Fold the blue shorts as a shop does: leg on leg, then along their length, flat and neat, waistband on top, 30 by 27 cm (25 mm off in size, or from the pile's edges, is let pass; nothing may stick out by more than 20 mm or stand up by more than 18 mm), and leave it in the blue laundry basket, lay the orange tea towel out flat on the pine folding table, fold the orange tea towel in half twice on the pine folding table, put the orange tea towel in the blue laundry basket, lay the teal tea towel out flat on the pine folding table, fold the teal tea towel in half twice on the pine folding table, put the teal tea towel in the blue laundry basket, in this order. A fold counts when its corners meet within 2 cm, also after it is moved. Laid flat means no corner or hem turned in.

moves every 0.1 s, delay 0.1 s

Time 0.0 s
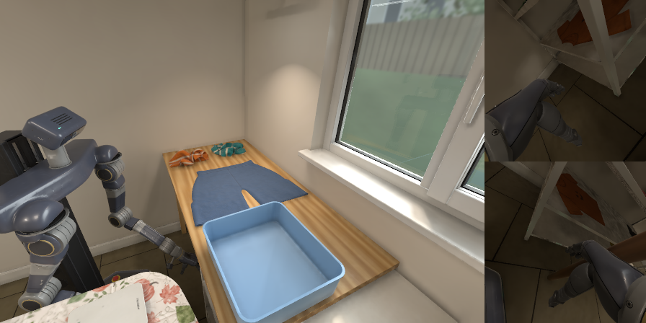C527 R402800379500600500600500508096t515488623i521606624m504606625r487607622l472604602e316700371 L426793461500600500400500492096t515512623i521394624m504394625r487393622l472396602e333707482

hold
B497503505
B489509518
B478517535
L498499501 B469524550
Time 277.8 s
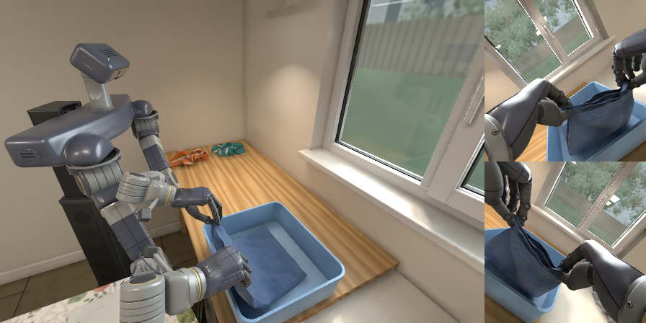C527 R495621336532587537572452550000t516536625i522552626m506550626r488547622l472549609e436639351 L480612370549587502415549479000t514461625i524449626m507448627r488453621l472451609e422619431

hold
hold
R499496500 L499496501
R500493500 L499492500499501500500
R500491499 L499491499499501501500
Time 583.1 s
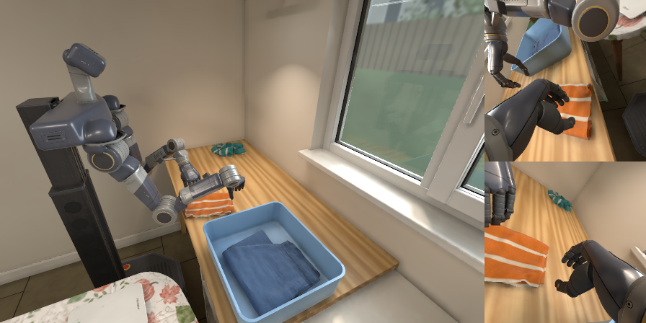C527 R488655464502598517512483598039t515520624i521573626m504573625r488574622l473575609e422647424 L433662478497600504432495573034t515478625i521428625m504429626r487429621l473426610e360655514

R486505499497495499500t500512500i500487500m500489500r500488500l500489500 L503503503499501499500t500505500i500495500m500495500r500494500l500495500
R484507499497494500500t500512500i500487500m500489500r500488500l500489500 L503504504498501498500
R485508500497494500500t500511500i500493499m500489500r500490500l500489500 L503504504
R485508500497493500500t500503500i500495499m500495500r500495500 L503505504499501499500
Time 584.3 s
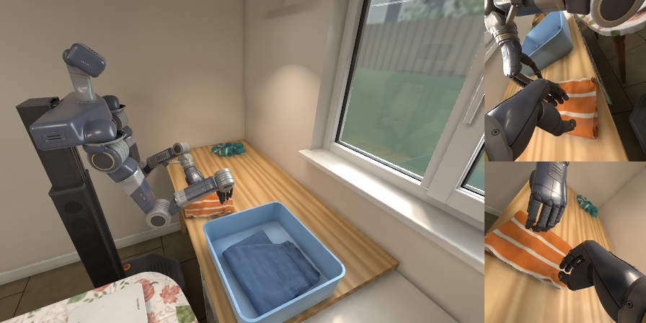C527 R473667463499600505487495599000t516542622i521555624m504557624r488559622l473561610e414651423 L438669482500600499436501576044t515482625i521423625m504424626r487423621l472422610e358656515

R493514501498495499500 L501510503500501500500
R494515501498495499500t500497501 L502511503500501500500
R495514501498496500500 L502511503500501500500
R497508501499498500500 L501506502
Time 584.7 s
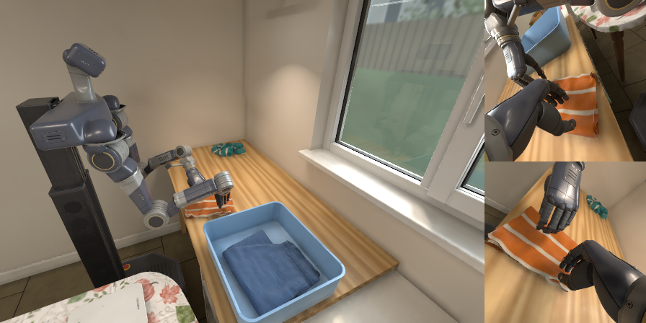C527 R471673464500600502480498598008t514536624i521558626m504558626r488559622l473561610e413652422 L439674483500600499437501578044t515482625i521423625m504424626r487423621l472422610e357656515

hold
hold
hold
R499501500 L499501500
R501505500 L499505500
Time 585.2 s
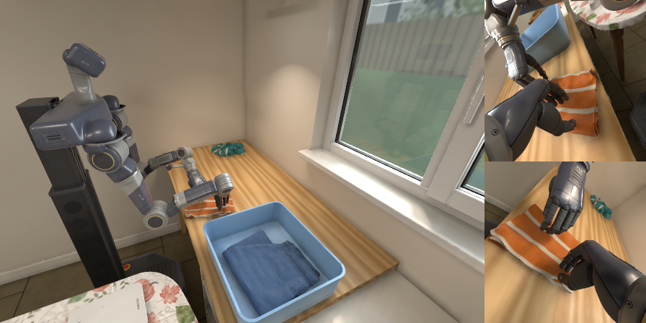C527 R471675464500600501479499598008t515535624i521558626m504558626r488559622l473561610e412652422 L440675483500600499437501578044t515482625i521423625m504424626r487423621l472422610e357656515

R503507501 L499507500
R504507501 L499507500
R504507501 L499507500
R504507501 L499508500
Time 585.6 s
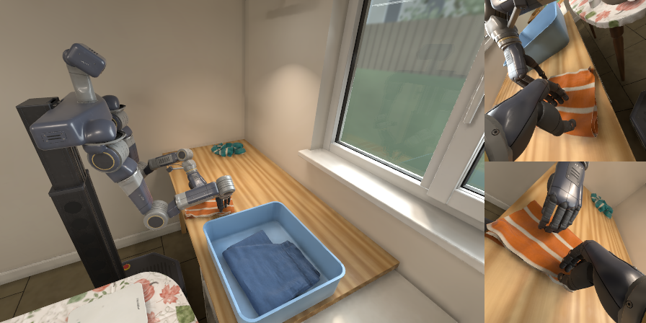C527 R473679464499600501479499598008t515535624i521558626m504558626r488559622l473561610e413652422 L440679483500600499437501578044t515482625i521423625m504424626r487423621l472422610e355656515

R504507501 L499507500
R504506501 L499506500
R504506501 L499506500
R505507501 L499507500
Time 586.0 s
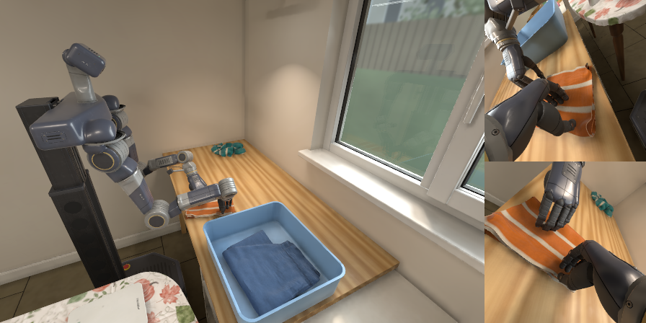C527 R475681465500600501478499598008t516536624i521558625m504558625r488559622l473561610e414651423 L440681483501600499437501578043t515482625i521424625m504424626r487423621l472422610e354656515

R505506500m500501500 L499507501500501500500
R503505500 L499505501t500501500
R502504500
R501503500 L499504500
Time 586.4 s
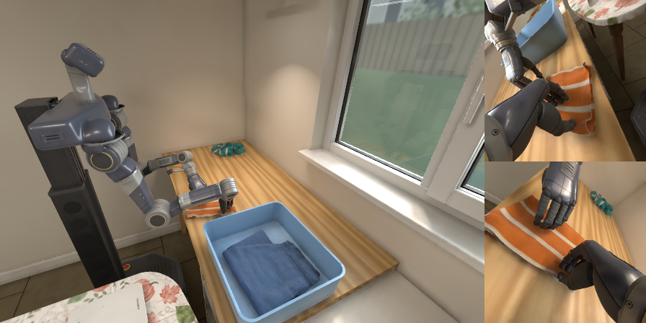C527 R476681465500600501478499598007t516536624i521558625m504558625r488559622l473561610e415651423 L440681483501600499438501578044t516482624i521423625m504424625r487423621l472422610e354656515

Rt498498500i500501500 L499503500t499502500i500501500m500500499
L499502500
R500502499
Rt498498500m499501501
Lm500500501
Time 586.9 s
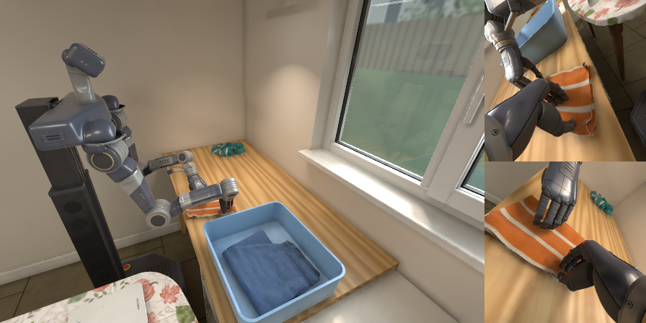C527 R476681465500600501478499598008t515536624i521558625m504558625r488559622l473561610e415651423 L440681483501600499438501578044t515483624i521424625m504424625r487423621l472422610e354656515

Rt498498501
Rr500497500l500498500
Rt500504499i500498499m501499500r500494500l500494500
Rt501505498i500497499m501498499r500494500
R499496500t501503499i500499500m501500500r500498500l500498500
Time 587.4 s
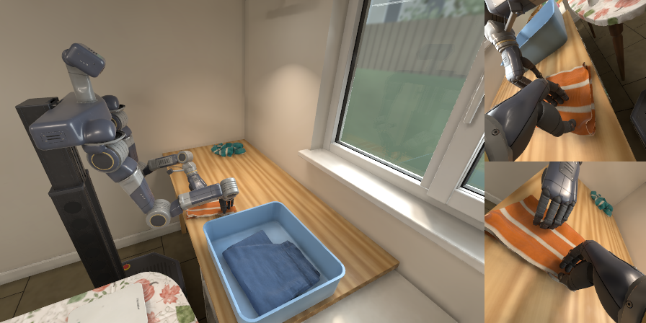C527 R476681465500600501479499598006t515537624i521557625m504558625r487554622l472556610e415651423 L440681483501600499438501578044t515483624i521424625m504424625r487423621l472422610e354656515

R499488500t500493501i500507501m500508501r500509501l499508501
R499482499501502500500t500482501i500517501m500512500r500518500l500517501
R499479496503507500500t499479501i500518500m500516500r500522500l500517500 Lt498502501i499500500
R499480493504511500500t500485500i500513500m500513500r500514499 Lm500499500
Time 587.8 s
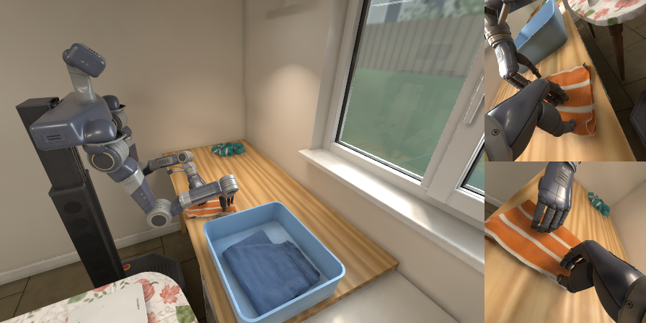C527 R476674464500600503483497599031t515524624i521571626m504569625r487570622l472570611e415651423 L440681483501600499438501578044t515483624i521424625m504424625r487423621l472422610e354656515

R498481490504512500500r500508499l501508499
R498482488504513501500l500506499
R498482488504513501500 Lt499502500
R497483488504513500500 Li501500500
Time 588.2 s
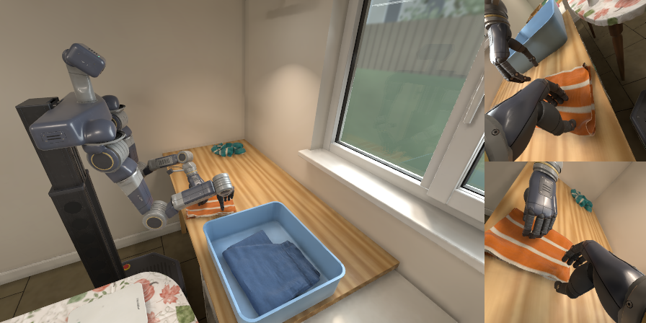C527 R476666459500600509503490600046t515517624i521577626m504577625r487578621l472579609e412652422 L440681483501600499438501578044t515483625i520424625m504424625r487423621l472422610e354656515

R496485489503513500500
R495486489502513500500
R495486489502513500500
R496490491501510500500 Lt499502499
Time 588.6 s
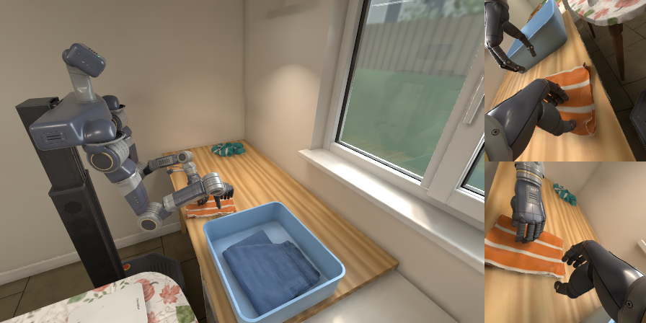C527 R474660454503599513523486596046t515517624i521577626m504577625r487578621l472579609e407654421 L440681483501600499438501578044t515483625i521424625m504424625r487423621l472422610e354656515

R497495496
hold
hold
hold
Lt499501501
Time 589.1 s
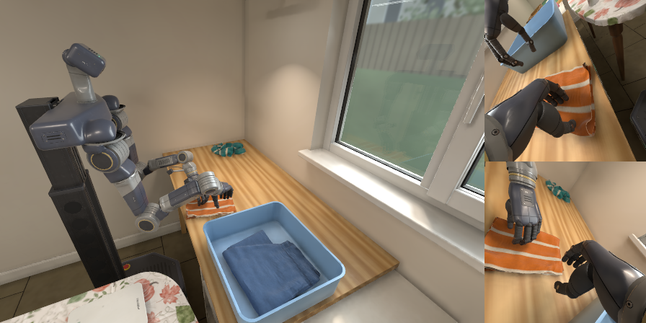C527 R473659453503599513526486595046t515517624i521577626m504577625r487578621l472579609e406654421 L440681483501600499438501578045t515483624i521424625m504424625r487423621l472422610e354656515

R494501499500503500500t500509500i500491500m500491500r500492500l500491500 L498500501
R486502497499509501500t500513500i500487500m500488500r500488500l500488500 L498496501t499500501
R479502497497513501500t500512500i500487500m500488500r500488500l501488500 L499492500
R476502497497514501500t500511500i500491500m500488500r500488500l501489500 L499489500
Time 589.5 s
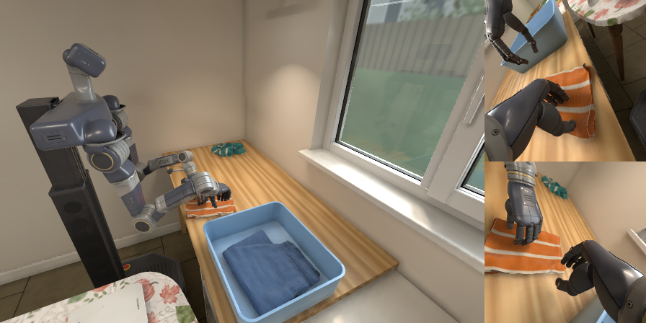C527 R468660452504599511538489592024t515527624i521565626m504566626r487567621l472568609e398656420 L440680483501600499438501578045t514484625i521424625m504423625r487423621l472422610e355656515

R476503498497515501500t500508500i500494500m500494500r500495500l500495500 L499489500t500499500
R476504498497515501500t500503500i500495499m500495499r500495500l500496500 L499489500500499500500t501499500
R475504499497514501500t500501500i500498500m500499500l500498500 L499490502500497500500
R474504502498513502500t500503499i500496499m500497499 L498490505500495500500
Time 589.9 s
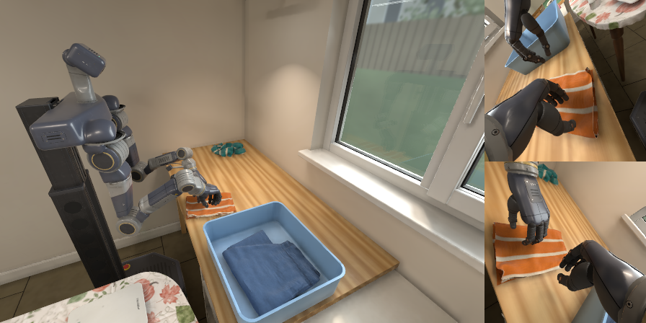C527 R458661451504600505558493582011t515534624i521559625m504559625r487560621l472562609e383657418 L440675484501600499436501577044t515483625i521424625m504423625r487423621l472422610e356656516

R473504504499513502500t500502500i500499500m500499500 L497490508500494500500
R472505505499514501500t500503499i500498499 L496490511500494500500
R473506506498514501500t500500501i500501500 L495491514501494500500
R474507508498513501500 L494491517501494501500
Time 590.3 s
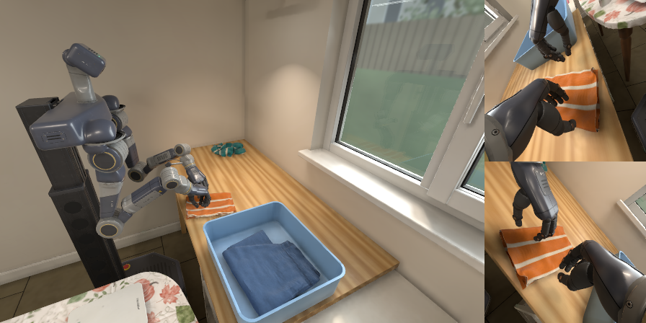C527 R446664454502600503574496568007t515536624i521557625m504558625r487559621l472561609e366655414 L439671488501600500429501571044t515483625i521424625m504423625r487423621l472422610e355656516

R477508508499513501500 L494491518500493501500
R479509507499512501500 L495490517500491500500
R482510507500511501500 L494490518500489500500
R484512506500510501500 L492490521500487500500
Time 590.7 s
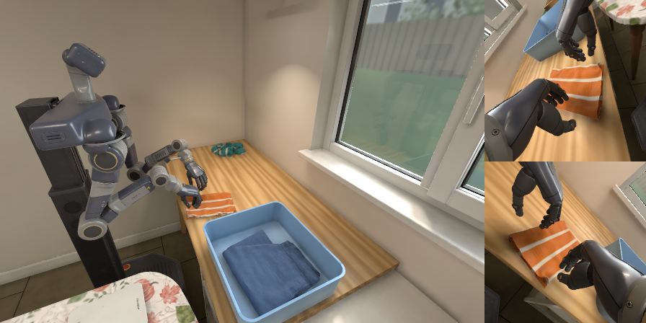C527 R437668457501600501585498553008t515535625i521558625m504558625r487559621l472561609e355650407 L436667496500600500420500560044t515483625i521424625m504423625r487423621l472422610e353656516

R485514506500509501500 L490490522500486500500
R486516507500508500500 L489490524500486500500
R490513505500506500500 L492492520500489500500
R495506502500503500500 L496496509
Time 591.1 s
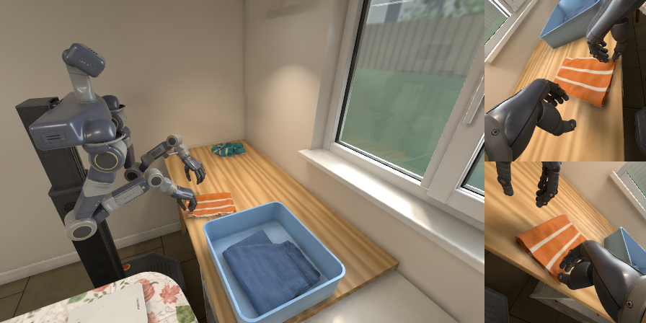C527 R432674460501600501591499542008t515535625i521558625m504558625r487559621l473561609e349646403 L433663506500600499410501543044t515483625i521424625m504423625r487423621l472422610e349657515

hold
hold
hold
hold
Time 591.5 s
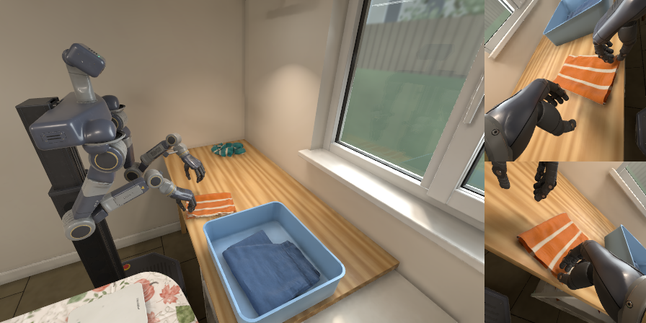C527 R432674460501600501591499542008t515535625i521558625m504558625r487559621l473561609e348646403 L433662507500600500410500543044t515483625i521424625m504423625r487423621l472422610e349657516

R499503500
R499508500
R499512500
R499514500
R499514499
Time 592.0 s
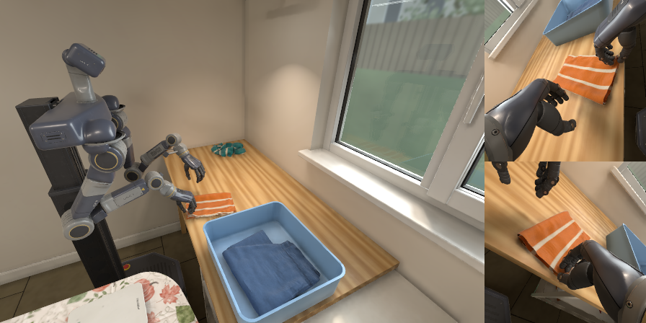C527 R432678460501600501591499542008t515535625i521558625m504558625r487559621l472561609e347645403 L433662507500600500410500543044t515483625i521424625m504423625r487423621l472422610e349657516

R499514499
R499512500
R498510499499500501500t500500499i500502501
R498508499t500501499m499503502
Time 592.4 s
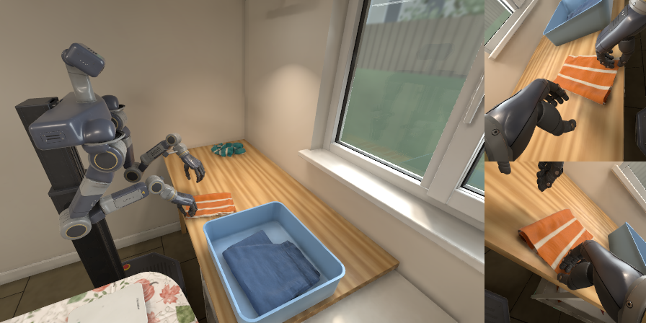C527 R432681460502600502591497541007t515534625i521556624m504556624r487559621l473561609e346644402 L432662507500600500410501543044t515483625i521424625m504423625r487423621l472422610e349657516

R498507499i500503501
R498506499m499503502
Ri500504502
R498505498t499501500m500504503
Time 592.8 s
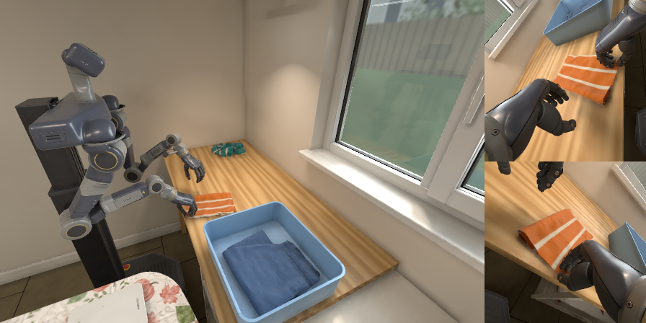C527 R432681460502600501591498542007t515535624i521556624m504556624r487559621l473561609e346644402 L432662507500600500410500543044t515483625i521424625m504423625r487423621l472422610e349657516

Ri501505502m500505503
hold
R498505499
Ri501505501m500505502
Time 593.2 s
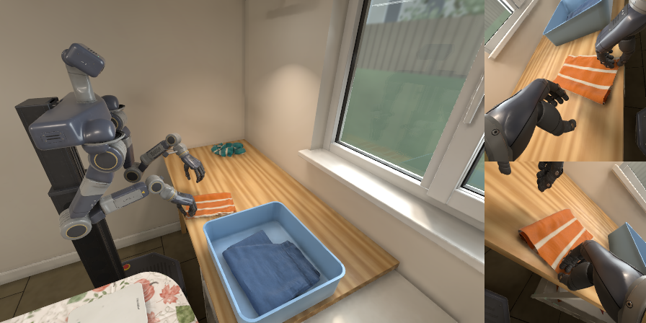C527 R432681460502600501591498542007t515536624i521557625m504557625r487559621l473561609e346644402 L432662507500600500410500543044t515483625i521424625m504423625r487423621l472422610e349657516

hold
Ri501505501m500505502
Rt500499500
Ri500505502
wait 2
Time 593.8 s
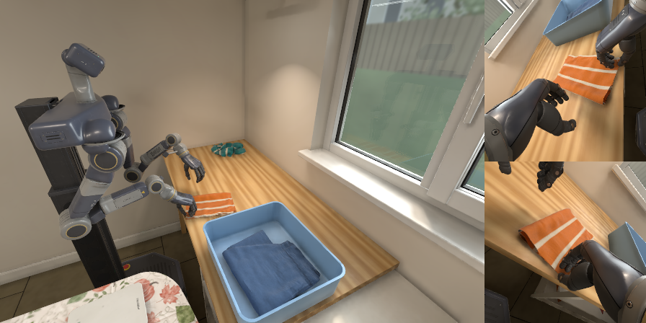C527 R432681460502600501591498541008t515535624i521558625m504558625r487559621l473561609e346644402 L432662507500600500410500543044t515483625i521424625m504423625r487423621l472422610e349657516

R500493500
R499486499
R500483498500500499500i500501500m500501501
R500481496501500498500i500497499m500497499
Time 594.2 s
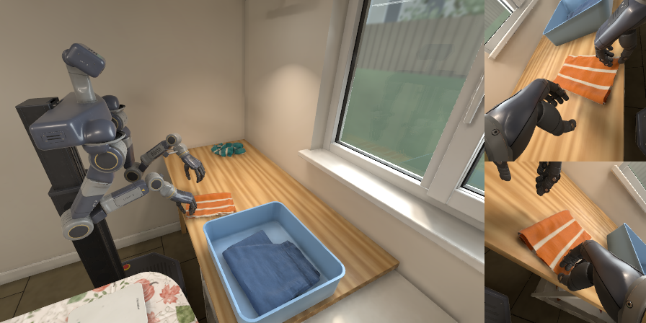C527 R432676460501600501591498542013t515535624i521562627m504562627r487559621l473561609e347645403 L433662507500600500410500543044t515483625i521424625m504423625r487423621l472422610e349657516

R500480492501500498500
R502481487501500497500i500497499
R503483485501500497500m500499499
R504485484502500497500
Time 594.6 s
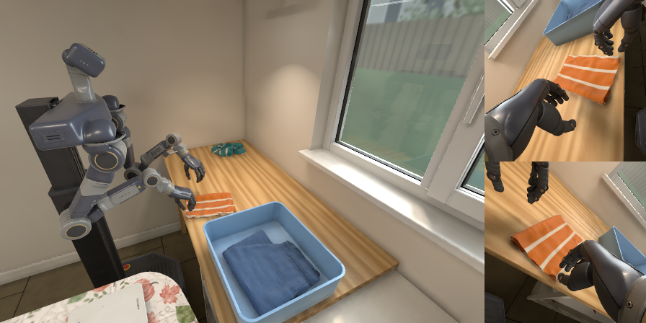C527 R433668455505600502591494541009t515535624i521559626m504559626r487559621l472561609e345644402 L433662507500600500410500543044t515483625i521424625m504423625r487423621l472422610e349657516

R505487484502500497500
R505488484501500496500
R506489483502500496500
R507491483502500497500
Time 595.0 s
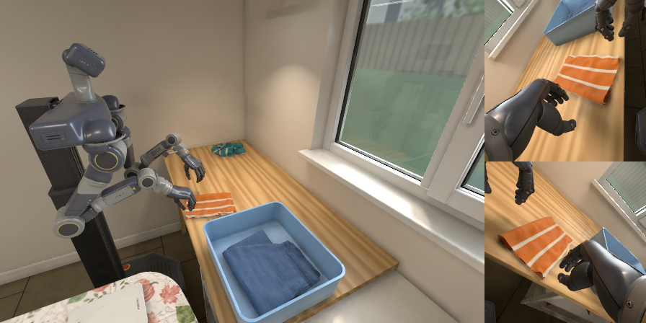C527 R436663448511599505590488541009t515535624i521559626m504559625r487559621l473561609e341641402 L433662507500600500410500543044t515483625i521424625m504423625r487423621l472422610e349657516

R505495489501500498500
R501498496
L499500500
hold
hold
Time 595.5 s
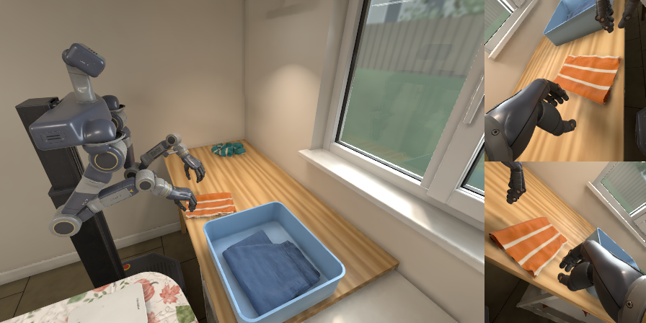C527 R437661445512599506590486541009t515535624i521559626m504559625r487559621l472561609e341640402 L433662507500600500410500543044t515483625i521424625m504423625r487423621l472422610e349657516

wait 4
R500501500
hold
hold
hold
L504501491
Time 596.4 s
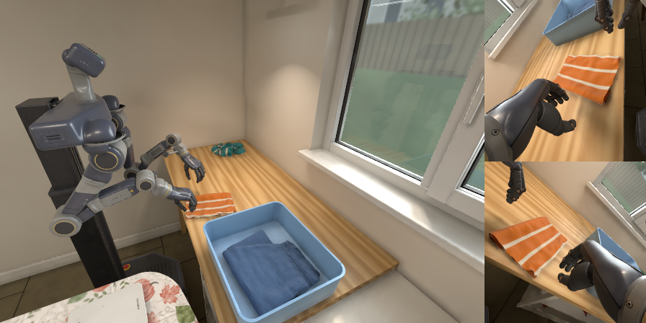C527 R437662445512599506590486541009t515535624i521559626m504559625r487559621l473561609e341641402 L433662507500600500410500543044t515483625i521424625m504423625r487423621l472422610e349657516

L508502483500502500500
L510503480
L510505480500502499500
L509506481500502499500
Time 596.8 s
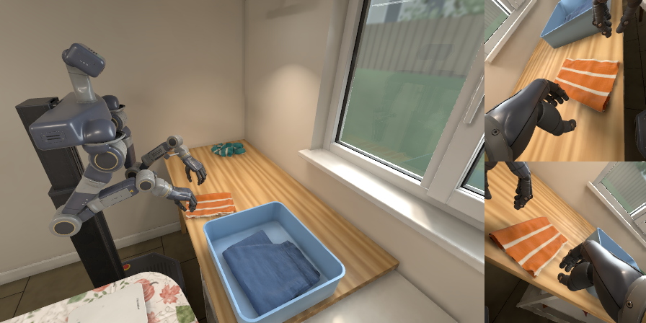C527 R437662445512599506590486541009t515535624i521559626m504559625r487559621l472561609e341641402 L436663501500600500410500544044t515483625i521424625m504423625r487423621l472422610e351657516

L508507483500502499500
L508508484500502499500
L507509484500502500500
L507512485500502500500
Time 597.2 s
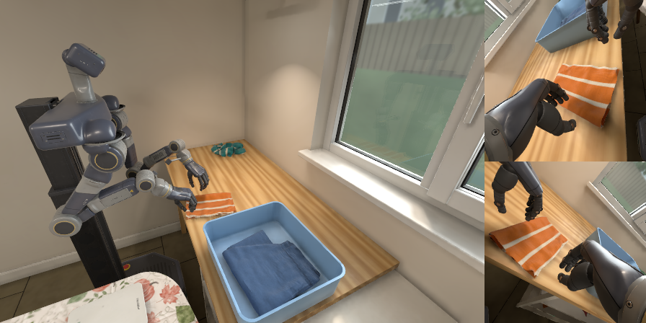C527 R437662445512599506590486541009t515535624i521559626m504559625r487559621l472561609e341641402 L440667492501600500412501548044t515483625i521424625m504423625r487423621l472422610e354656515

L507514486
L506515487500501499500
L505515488500502499500
L503510493
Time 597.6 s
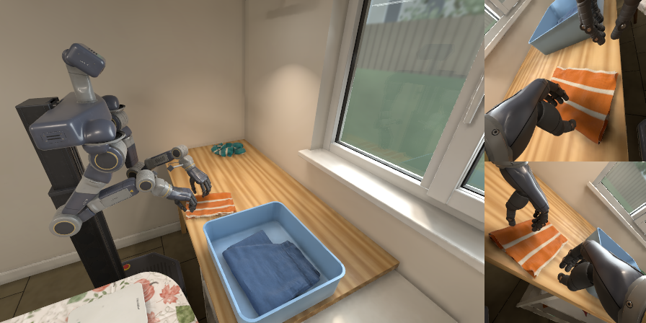C527 R437662445512599506590486541009t515535624i521559626m504559625r487559621l472561609e341641402 L443674486501600500413501550044t515483625i521424625m504423625r487423621l472422610e354656515

hold
hold
hold
L499503500
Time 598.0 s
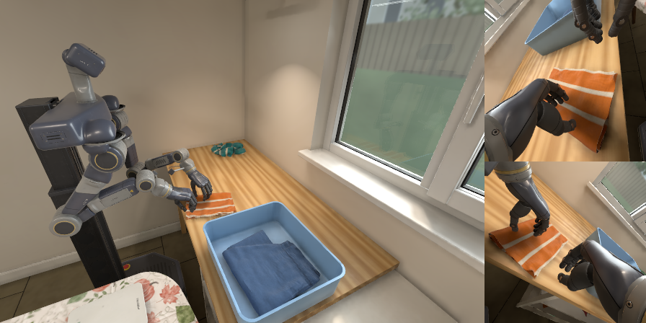C527 R437662445512599506590486541009t515535624i521559626m504559625r487559621l472561609e341641402 L444676485501600500414501550044t515483625i521424625m504423625r487423621l472422610e354656515

L499508500
L499512500
L499512500
L499510500
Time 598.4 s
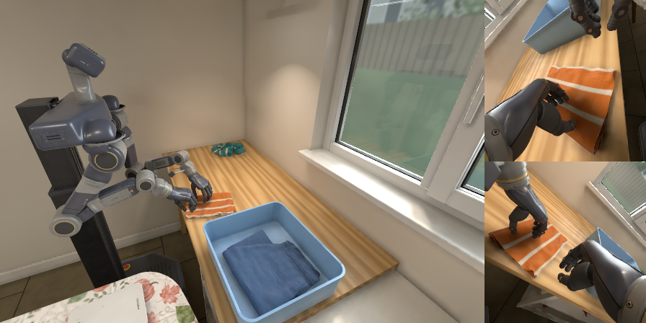C527 R437662445512599506590486541009t515535624i521559626m504559625r487559621l472561609e341641402 L444680485501600500414501550044t515483625i521424625m504423625r487423621l472422610e352657515

L499506500
L498504500
hold
L499503500
L499502500t500500499
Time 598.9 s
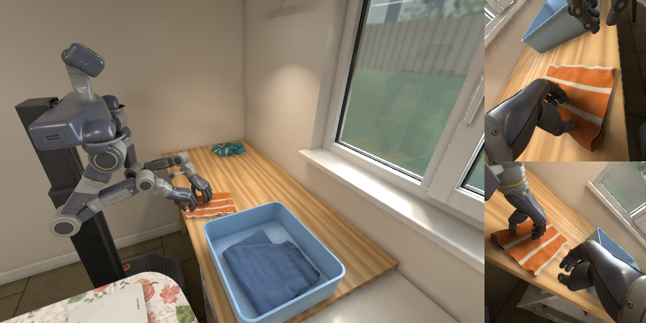C527 R437662445512599506590486541009t515535624i521559626m504559625r487559621l473561609e341641402 L444681485502600500414501550044t515483625i521424625m504423625r487423621l472422610e352657515

hold
Li500499500m500501500
hold
Lt501499500
hold
L497502500t501499501
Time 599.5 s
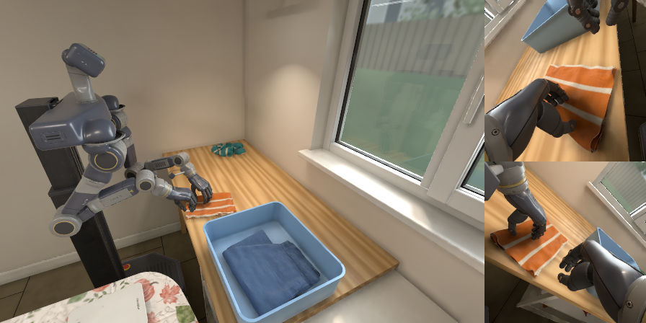C527 R437662445512599506590486541009t515535624i521559626m504559625r487559621l472561609e341641402 L444681485502600500414501550044t515483624i521424625m504424625r487423621l472422610e352657515

L495502499500499501500i499499500
L492502499500498501500
L489502498500497501500
L488502498500497500500
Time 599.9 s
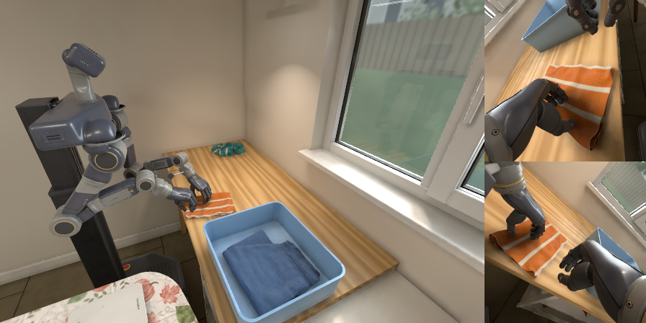C527 R437662445512599506590486541009t515535624i521559626m504559625r487559621l472561609e341641402 L442681484501600500412501548043t515481624i520423625m504424625r487423621l472422610e349657515

L487502498500496500500
L487503498500496501500t501502500i501500500
L486503498500496501500i501501500
L486503498500496500500t501503500
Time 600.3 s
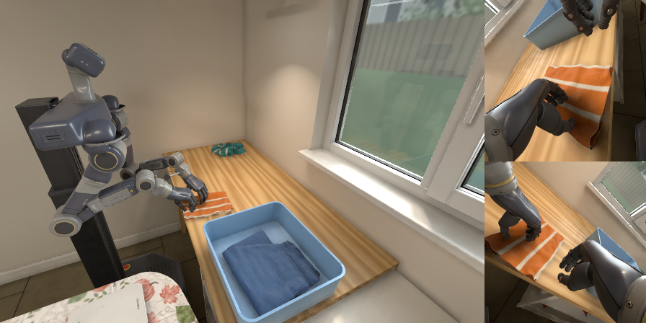C527 R437662445512599506590486541009t515535624i521559626m504559625r487559621l472561609e341641402 L437681484501600500409501542043t515481624i521423625m504424625r487423621l472422610e344657515

L486503497500496500500
L486503497500496501500t502504500
L486503497500496501500t502504501
L487503498500496501500
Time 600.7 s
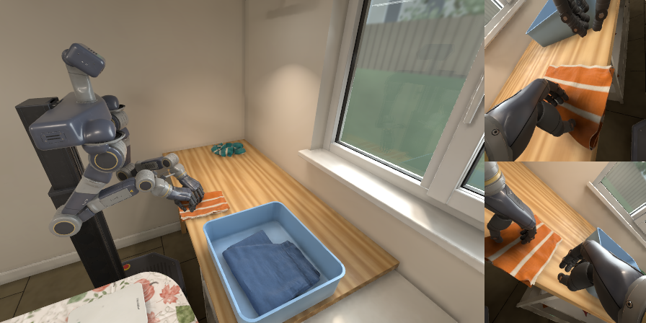C527 R437662445512599506590486541009t515535624i521559626m504559625r487559621l472561609e341641402 L432681483501600500407501537044t515482624i521423625m504424625r487423621l472422610e339657515

L488503498500497501500i500501501m501500500
L489503498500497500500
L490503498500497500500
L492503498
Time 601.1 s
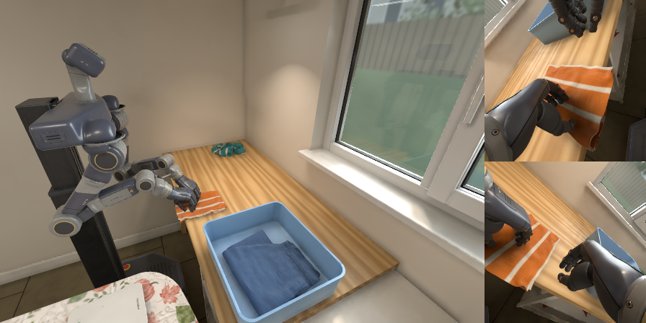C527 R437662445512599506590486541009t515535624i521559626m504559625r487559621l472561609e341641402 L429681482502600500405502532044t515482625i521423626m505424625r487423621l472422610e335657516

L495503499i500502499m499500500
hold
hold
Lt502503500
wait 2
L499495500i500499500
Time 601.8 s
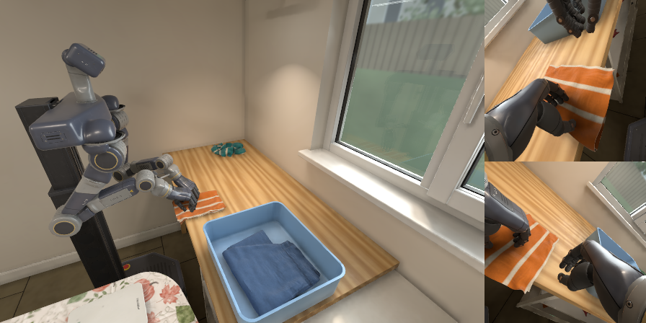C527 R437662445512599506590486541009t515535624i521559626m504559625r487559621l472561609e341641402 L428681482501600500405501532044t515483624i521425625m504424625r487423621l472422610e334657516

L498489500
L498486500t500501500
L499486500t499498500
L499491500t498498500
